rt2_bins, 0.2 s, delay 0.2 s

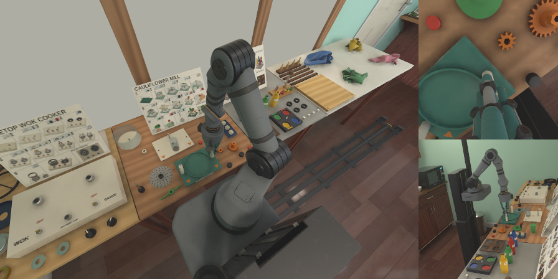R 374 -112 87, -1 0 -100, 0 -100 0, 18. Base. Head -31 55. Camera 2 132 837, 49 -29 -82, -52 -86 0

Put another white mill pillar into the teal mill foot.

0 128 128 128 128 128 128 239 128 128 128 128 128
